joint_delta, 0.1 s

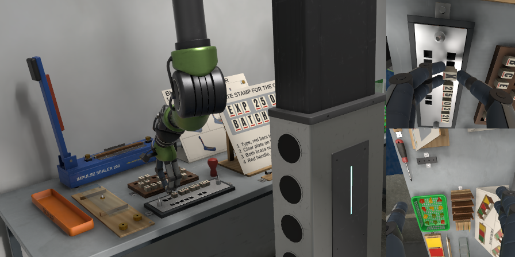R joints 42 64 22 -28 -115 -47, 528 -683 362, 0 0 -100, 100 0 0, 126, tips 0 -75 146, 12 74 147, -12 74 147. L joints -20 -16 90 -22 -37 -147, 384 134 51, 0 0 -100, 100 0 0, 15, tips 0 16 145, 12 -16 146, -12 -16 147. Torso joints 841. Base. Camera -760 778 605, 80 -53 -28, -57 -82 -9

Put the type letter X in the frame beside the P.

R500501499500501500500 L505504475518534461485t500497499i500502499m500503499 B500500500
